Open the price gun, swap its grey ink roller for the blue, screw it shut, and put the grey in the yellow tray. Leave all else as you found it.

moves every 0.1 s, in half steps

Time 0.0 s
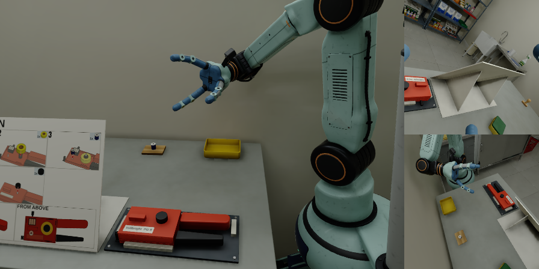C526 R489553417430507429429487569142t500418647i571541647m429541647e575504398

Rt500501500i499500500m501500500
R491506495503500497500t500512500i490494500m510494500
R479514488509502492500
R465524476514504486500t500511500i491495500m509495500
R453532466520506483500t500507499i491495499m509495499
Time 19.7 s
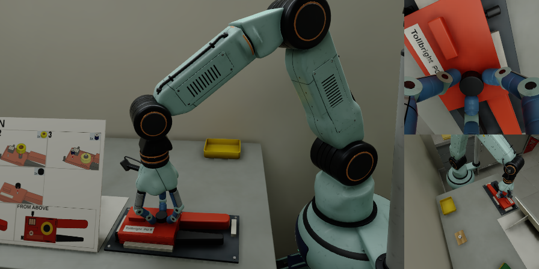C526 R474616368500600500585500553027t500478647i519511647m481511647e548513394

Rt500503500m502499500
Rt500504498i495497497m505497497
Rt500507497i490494495m508495496
R500500500500492500500t500506497i491495495m507496496
R500498500500456500500t500506497i490494495m508496496
R500498500500418500500t500508497i489493495m510495496
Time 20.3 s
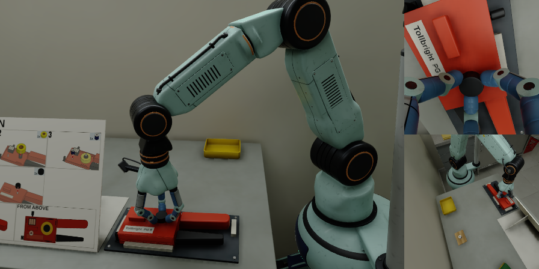C526 R474616368500600500576500565023t500480646i517510646m483509646e548513394

R500498500500400500500m511495495
R500500500500398500500t500509496i488492494m512495494
R500500500500398500500t500510495i486491492m514494493
R500498500500398500500t500511495i485490492m515493493
R500498500500396500500
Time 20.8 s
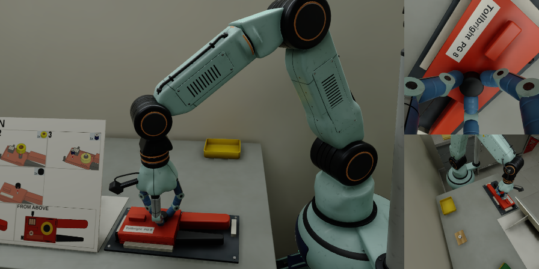C526 R474616368500600500491500600022t500481646i516510646m483509646e548513394

R500498500500398500500
R500498500501398498500
R500500500501396498500
R500500500500396500500
R500498500500396500500
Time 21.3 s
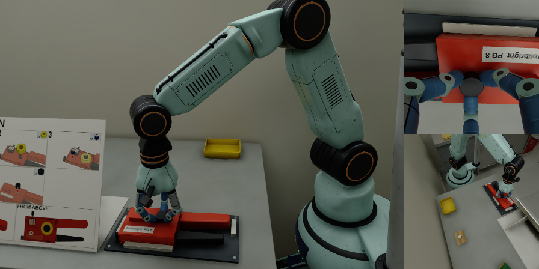C526 R474616368500600500413500548022t500481646i516510646m483509646e548513394

R500498500500396500500i486490492m515494492
R500500500500396500500
R500500500500398500500
R501498498501400498500
R500498500503398500500
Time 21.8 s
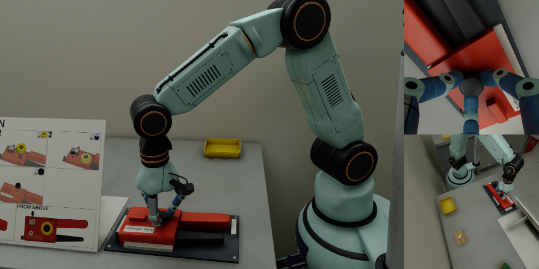C526 R474616368500600500411500454022t500481646i517509646m484509646e548513394

R500500500500398500500
R500500500500396500500
R500498500500396500500
R500498500502396501500
R500500500502398501500
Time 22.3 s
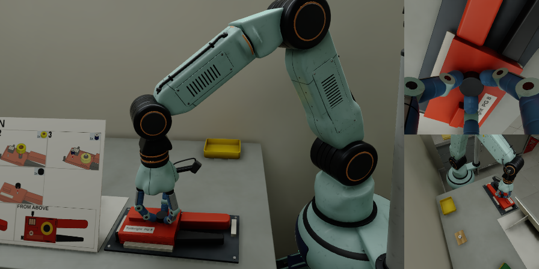C526 R474616368500600500489500401022t500481646i517509646m484509646e548513394

R500500500501398498500
R500500500501398498500
R500500500500398500500
R500500500502398501500i485491492m515495493
R500500500502398501500
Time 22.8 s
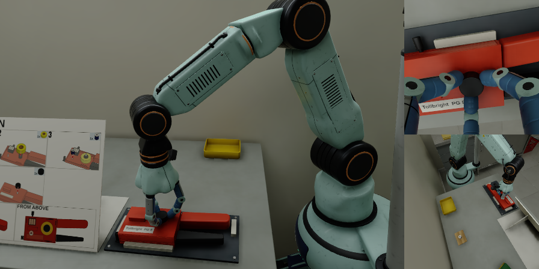C526 R474616368500600500576500435022t500481646i517509646m484509646e548513394

R500500500500398500500
R500500500500396500500
R500500500500404500500
R500500500500442500500
R500500500500480500500
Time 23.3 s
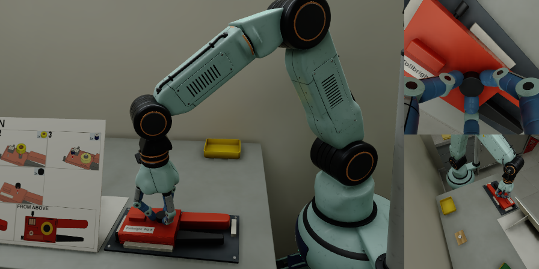C526 R474616368500600500599500512022t500481646i517509646m484509646e548513394

Rt500509496i487492493m512496494
Rt500507497i490494495m510498496
Rt500505498i492495496m508498497
R500500500500502500500t500502499i497498499m503499499
R500500500500508500500t500499500i501500500m499500500
R500500500500522500500t500497500i502501500m497501500
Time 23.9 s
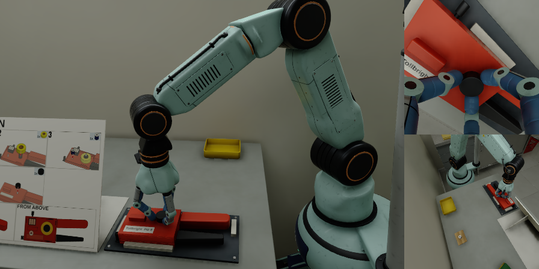C526 R474616368500600500600500509025t500479646i518510647m483510646e548513394

R500500500500540500500t500496500i503502500m497502500
R500500500500570500500
R500500500500594500500i502502500m498501500
R500500500500604500500t500499500i502501500m498501500
R500500500500606500500t500499500
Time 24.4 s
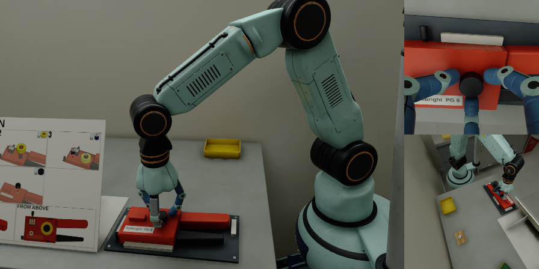C526 R474616368500600500577500436032t500476646i521512646m480512646e548513394

R500500500500604500500m498501500
R500500500500606500500
R500498500499608502500t500499501m499501501
R500498500499606502500
R500500500500608500500
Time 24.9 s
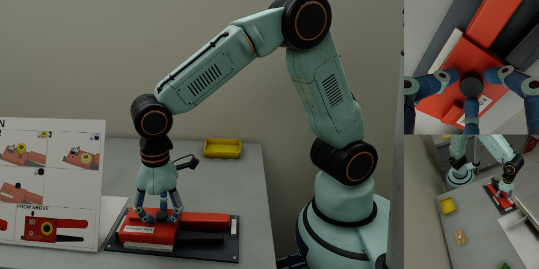C526 R474615368500600500486500401035t500474647i522512646m478513647e548513394

R498500499498606499500
R498500499498606499500
R500500500500604500500
R502500501500606500500
R502500501499606502500
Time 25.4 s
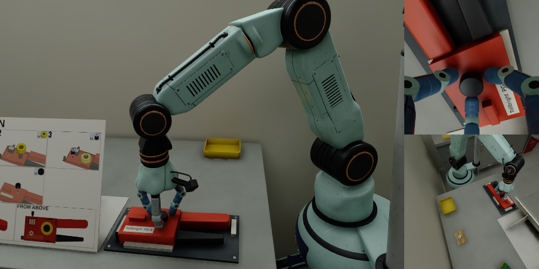C526 R474615368500600500409500459035t500474647i522512646m478513647e548513394

R500500500499606502500
R500498500500606500500
R500498500500608500500
R500500500499606502500
R500500500499606502500
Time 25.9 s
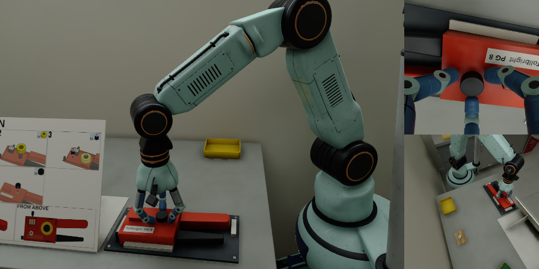C526 R474615368500600500416500555035t500474647i522512646m478513647e548513394

R500500500498608499500
R500500500498608499500
R500500500499606502500
R500498500499606502500
R500498500500606500500
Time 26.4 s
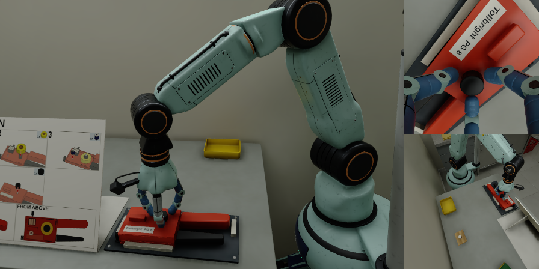C526 R474615368500600500503500600035t500474647i522512646m478513647e548513394

R500500500500606500500
R500500500500606500500
R500500500500606500500
R500500500500598500500
R500500500500562500500
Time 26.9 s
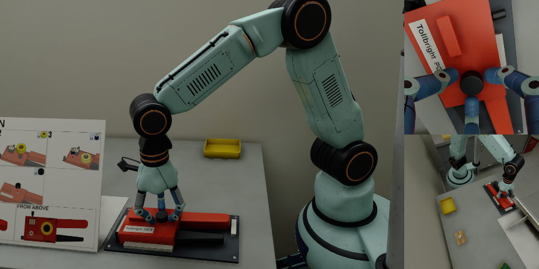C526 R474615368500600500582500557035t500474647i522512646m478513647e548513394

R500500500500522500500
hold
hold
Rt500506500i496498500m505497500
hold
Rt500506500i496498500m505497500
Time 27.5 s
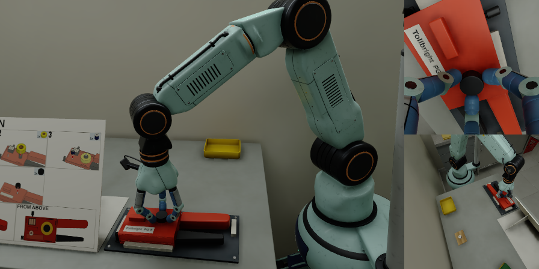C526 R474615368500600500585500553027t500479647i519511647m482511647e548513394

Rt500504500i496498500m504497500
Rt500504498i496498498m505497498
Rt500508495i491495495m510494494
R500500500t500511494i488493493m513493492
Ri488493494m512493493
R500498500500476500500t500511495i487492493m512492493
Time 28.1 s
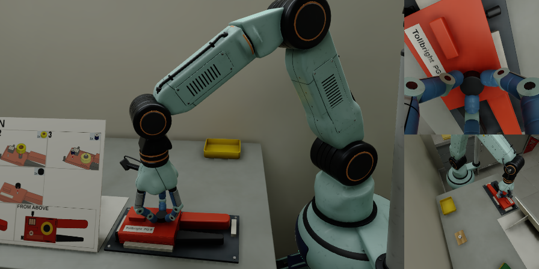C526 R474615368500600500585500553022t500481646i517510646m484510646e548513394

R500498500500432500500m513492493
R500498500500404500500t500512495
R500498500500394500500i487491493m515493492
R500498500500392500500
R500498500500392500500
